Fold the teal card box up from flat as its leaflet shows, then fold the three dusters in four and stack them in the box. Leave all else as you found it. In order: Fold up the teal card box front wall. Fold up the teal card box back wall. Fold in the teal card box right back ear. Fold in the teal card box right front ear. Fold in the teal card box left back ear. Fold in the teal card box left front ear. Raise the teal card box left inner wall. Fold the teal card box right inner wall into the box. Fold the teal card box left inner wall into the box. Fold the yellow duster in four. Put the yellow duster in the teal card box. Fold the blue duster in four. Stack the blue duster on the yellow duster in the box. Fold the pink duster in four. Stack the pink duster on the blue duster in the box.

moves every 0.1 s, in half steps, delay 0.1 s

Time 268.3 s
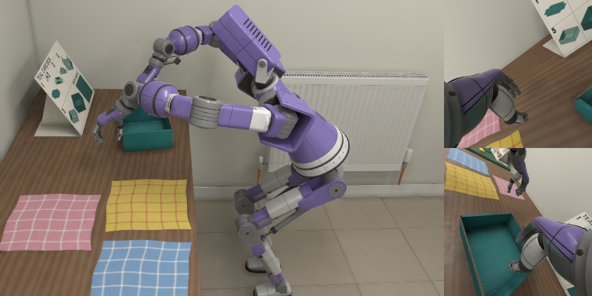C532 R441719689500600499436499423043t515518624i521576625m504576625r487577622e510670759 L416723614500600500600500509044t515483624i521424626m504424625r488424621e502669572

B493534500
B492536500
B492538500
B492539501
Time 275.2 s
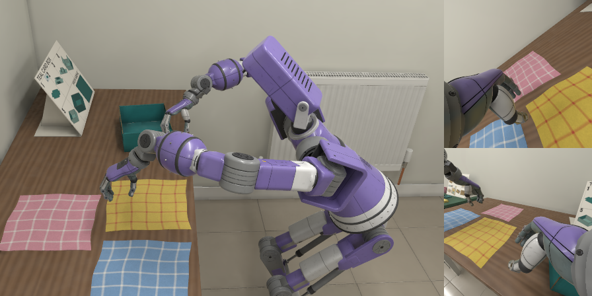C532 R474725628508583445405490471043t515518624i521576625m504576625r487577622e556675698 L439723538500600500600500510044t515483624i521424626m504424625r488424621e526669496

R476506419494488495500
R479502414498488496500
R481500416501488498500
R483498420506486499500e441486456
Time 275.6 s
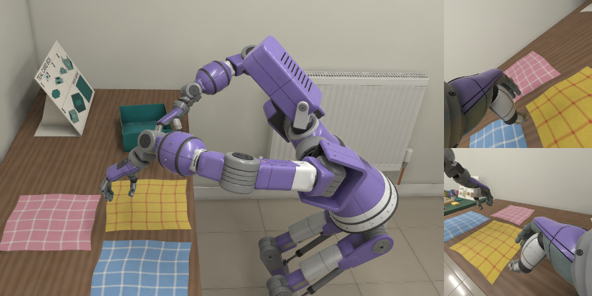C532 R469726610516582445407493463043t515518624i521576625m504576625r487577622e542669689 L439723538500600500600500510044t515483624i521424626m504424625r488424621e526669496

R487496425507488500500
R487494430512490501500e452486454
R488494436515490504500e457492458
R488494446518490503500
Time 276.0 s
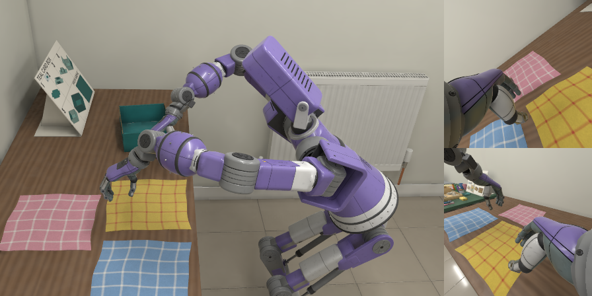C532 R467725597520586452411496455043t515518624i521576625m504576625r487577622e533667681 L439723538500600500600500510044t515483624i521424626m504424625r488424621e526669496

R488494456521494506500
R486492465521496508500
R485492474521498508500
R484492485521498508500
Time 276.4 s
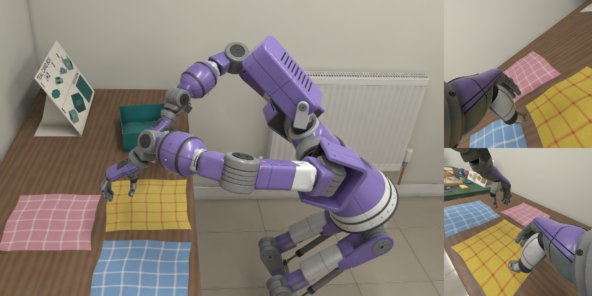C532 R464724589517593468413499451043t515518624i521576625m504576625r487577622e526659668 L439723538500600500600500510044t515483624i521424626m504424625r488424621e526669496

R482490494523500510500
R480488500523502510500
R479484504522504511500
R480484510520504510500
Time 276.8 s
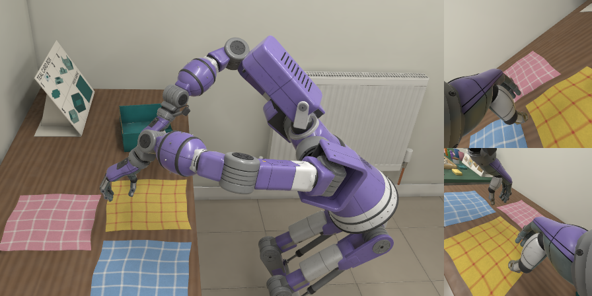C532 R460722589512597481413501451043t515518624i521576625m504576625r487577622e525653661 L439723538500600500600500510044t515483624i521424626m504424625r488424621e526669496

R480484513518504509500
R482484514516506509500
R484486515513506510500
R488486513511504508500
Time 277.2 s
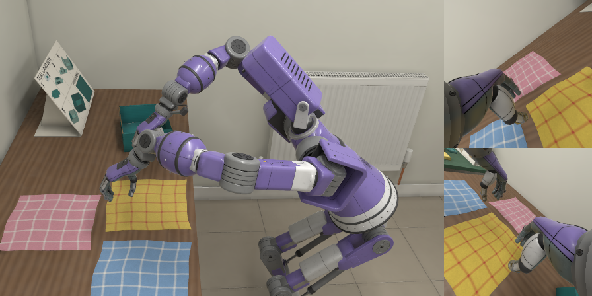C532 R455718592504600494411501455043t515518624i521576625m504576625r487577622e525650658 L439723538500600500600500510044t515483624i521424626m504424625r488424621e526669496

R489488512511504506500e456650565
R492490511508502503500e469602552
R481488528505508506500
R490488517
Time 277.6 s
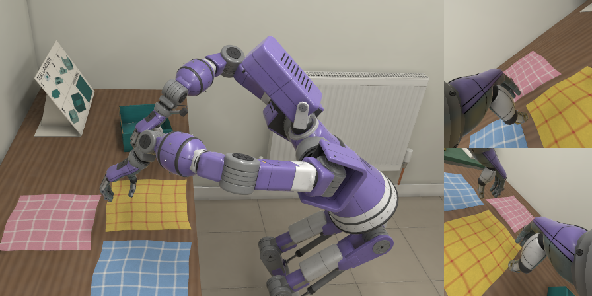C532 R453716594501600499410500457043t515517624i521576625m504576625r487577622e522661663 L439723537500600500600500510044t515483624i521424626m504424625r488424621e526670496

hold
hold
hold
hold
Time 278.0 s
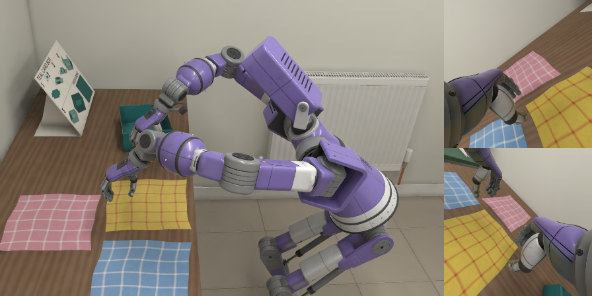C532 R453716595500600500410500457043t515517624i521576625m504576625r487577622e522663664 L439723538500600500600500510044t515483624i521424626m504424625r488424621e526669496

R500500500
R499500502
R494498505502500504500
R489494512501500508500
R484490515503500512500
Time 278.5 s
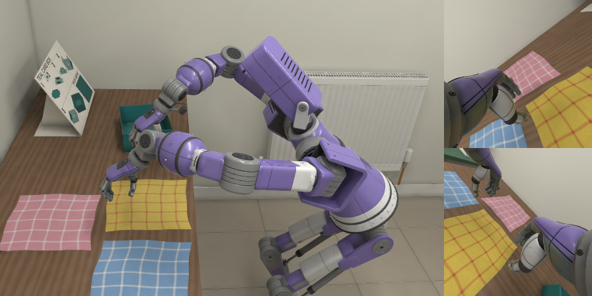C532 R452716595498600501410498457043t515517624i521576625m504576625r487577622e522662665 L439723538500600500600500510044t515483624i521424626m504424625r488424621e526669496

R480488520504498515500
R476484522504498521500
R472478527505496524500
R473474530508494526500e516488515
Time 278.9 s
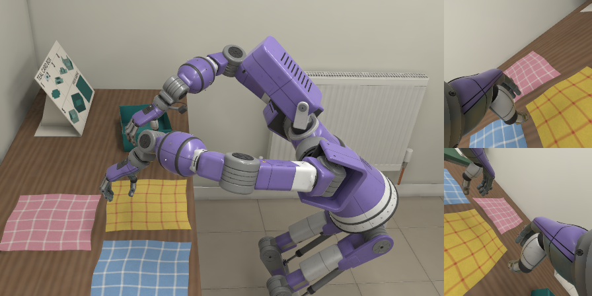C532 R446712600483598503412486455043t515517624i521576625m504576625r487577622e524662668 L439723538500600500600500510044t515483624i521424626m504424625r488424621e526669496

R469472534508494529500e518488516
R471468536509492532500e520492520
R472466537510490533500e523492522
R474460538512488537500e525492524
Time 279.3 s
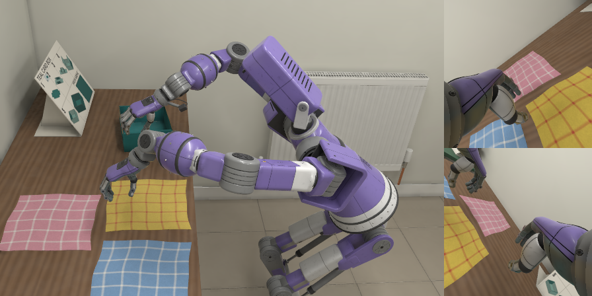C532 R440706607464593508418473449043t515517624i521576625m504576625r487577622e527660670 L439723538500600500600500510044t515483624i521424626m504424625r488424621e526669496

R478458536514484538500e525494524
R484460535517482538500e527498528
R490460533520480537500e528500529
R499462532522476537500e533500530
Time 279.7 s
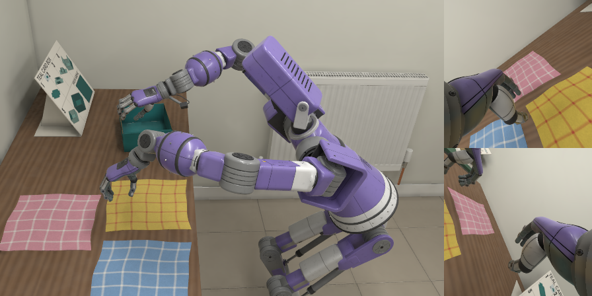C532 R435697615439579511434459437043t515517624i521576625m504576625r487577622e533659676 L439723538500600500600500510044t515483624i521424626m504424625r488424621e526669496

R507464530524474538500e536502532
R515472526525472534500e538504533
R524480528526468532500e541508536
R536492535528464529500e549514542
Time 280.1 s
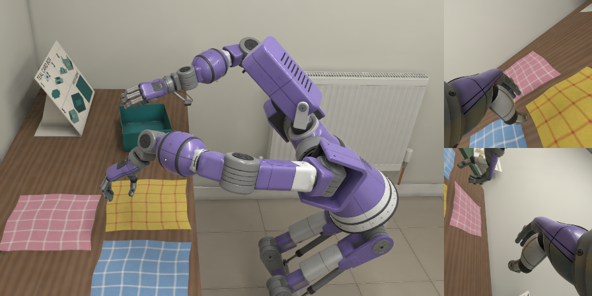C532 R437689621417555508464458416043t515517624i521576625m504576625r487577622e542660684 L439723538500600500600500510044t515483624i521424626m504424625r488424621e526669496

R551508548528462523500e562528551
R564526565516464515500e574544558
R572540574496470502500e578564559
R573548573478474489500e576584555
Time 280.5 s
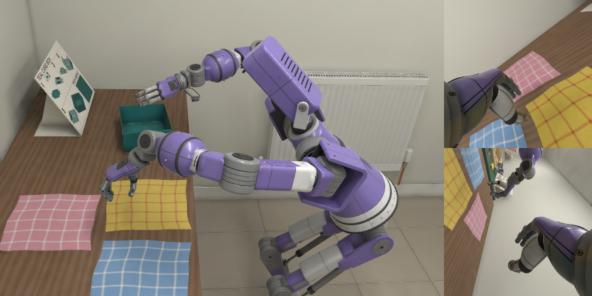C532 R447691631411544494489466406043t515517624i521576625m504576625r487577622e552665693 L439723538500600500600500510044t515483624i521424626m504424625r488424621e526670496

R567548558460478483500e563598542
R558546539446478479500e550610530
R547536520434480478500e531612516
R531528508431482478500e515606504 Le500500500
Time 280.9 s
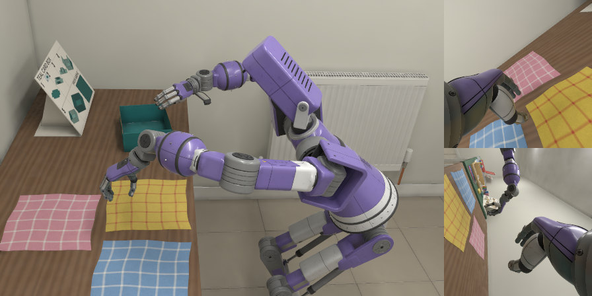C532 R461701641419548465499440420043t515517624i521576625m504576625r487577622e566686703 L439723538500600500600500510044t515483624i521424626m504424625r488424621e526669496

R510522500434484478500e495594494
R492516491437486478500e478580486
R478516489441490476500e469566482
R469514484445490474500e461554478
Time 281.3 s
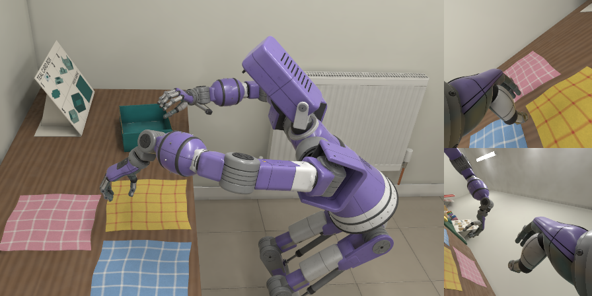C532 R463705639432536436493410456043t515517624i521576625m504576625r487577622e566706702 L439723538500600500600500510044t515483624i521424626m504424625r488424621e526669496

R461510476448488473500e454544475
R456506465452488474500e446534472
R454504455456486475500e441526468
R447502448462486474500e438518466
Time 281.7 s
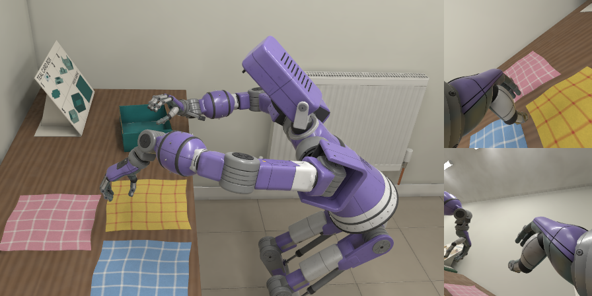C532 R454706631446519418475403494043t515517624i521576625m504576625r487577622e553717695 L439723538500600500600500510044t515483624i521424626m504424625r488424621e526669496

R438502443470492473500e432506464
R425506433478498469500e428500459
R411510425489504464500e425490453
R400518417501510456500e424482448
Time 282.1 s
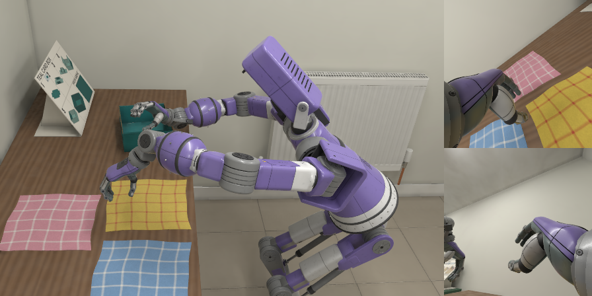C532 R439707617453516413454411508043t515517624i521576625m504576625r487577622e538717686 L439723538500600500600500510044t515483624i521424626m504424625r488424621e526669496

R403524417513514452500e428472446
R416530419522516454500e437466448
R431532423531516456500
R448532433534512458500
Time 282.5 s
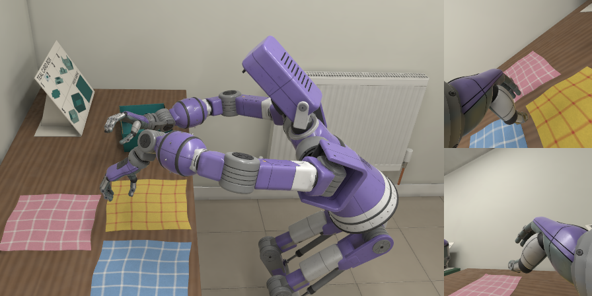C532 R421714600455542421429430503043t515517624i521576625m504576625r487577622e523710674 L439723538500600500600500510044t515483624i521424626m504424625r488424621e526669496

R463528442536510459500e454454451
R476524452538510463500e460456453
R490522457538508466500e466454455
R495514466538508469500
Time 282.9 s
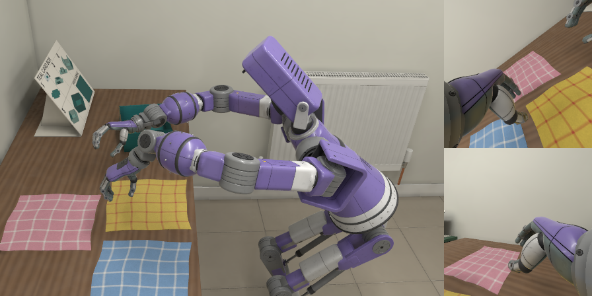C532 R416720589465571438413451493043t515517624i521576625m504576625r487577622e515700664 L439723538500600500600500510044t515483624i521424626m504424625r488424621e526670496

R504508475539508472500
R510504483538506473500
R514498488535506476500e486448462
R516494495533506480500e491446466
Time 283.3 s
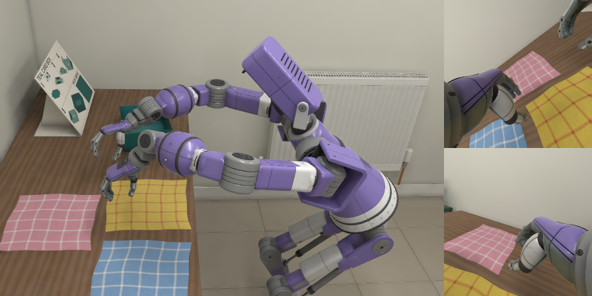C532 R418722586479589461405472487043t515517624i521576625m504576625r487577622e510690656 L439723538500600500600500510044t515483624i521424626m504424625r488424621e526670496

R520488500533506480500e492446464
R520486503529506482500e494452465
R522486504528504483500
R521484506524504485500
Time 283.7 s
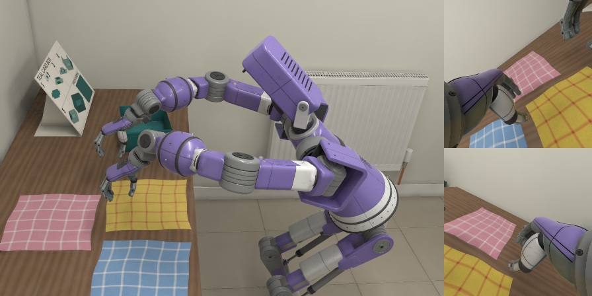C532 R422720587489597479402486487043t515517624i521576625m504576625r487577622e509681650 L439723538500600500600500510044t515483624i521424626m504424625r488424621e526669496

R520484507521506488500
R517484508517504490500e502470481
R515486506516504492500e502472481
R512486507513504492500e504478485
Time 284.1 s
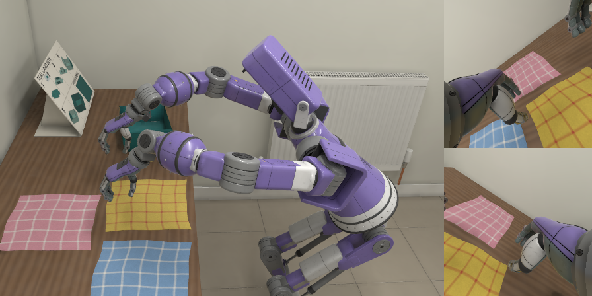C532 R427717589496600493401496489043t515517624i521576625m504576625r487577622e509675646 L439723538500600500600500510044t515483624i521424626m504424625r488424621e526669496

R509490504509502494500
R508494503505502496500
R504496501504500498500
hold
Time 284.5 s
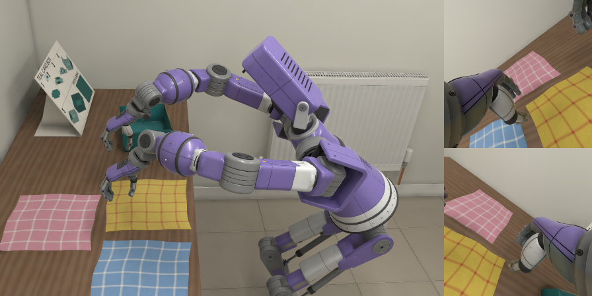C532 R429715590500600500400500491043t515517624i521576625m504576625r487577622e509672643 L439723538500600500600500510044t515483624i521424626m504424625r488424621e526669496

R500500500500500500500
hold
hold
R498512499 L497508500
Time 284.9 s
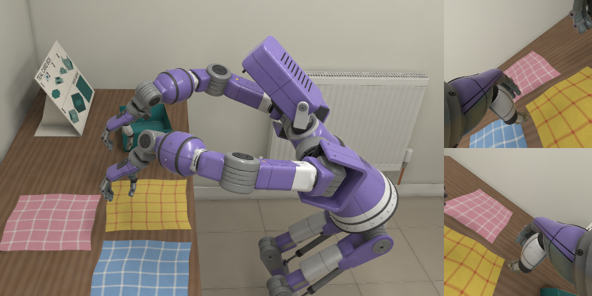C532 R429715590500600500400500491043t515517624i521576625m504576625r487577622e509672643 L439723538500600500600500510044t515483624i521424626m504424625r488424621e526669496

R498526499 L496520499
R500542500 L493532500
R499552502 L490540500
R499560502 L490544500499500502500
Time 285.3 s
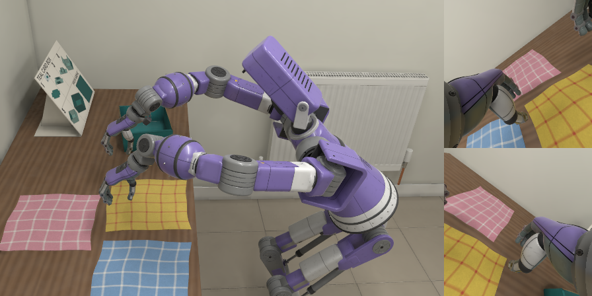C532 R429723590500600500400500491043t515517624i521576625m504576625r487577622e509675644 L438729538500600500600500510044t515483624i521424626m504424625r488424621e524673497

R499558502500500503500e498518506 L490546500
R500558500 L493544500500500503500
R499554502 L493544500
R500558500 L494544498
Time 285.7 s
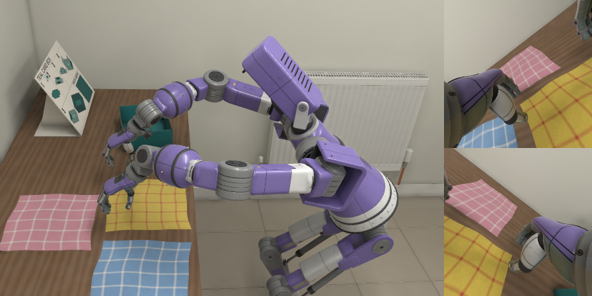C532 R429735590499600500400499491043t515517624i521576625m504576625r487577622e508680645 L436738537499600500600501509044t515483624i521424626m504424625r488424621e523678497

R499558502499500502500 L493546500e491520508
R500558500 L494544498e494514508
R502556501 L496544499499500502500e495516506
R500546500 L497534500e495520504
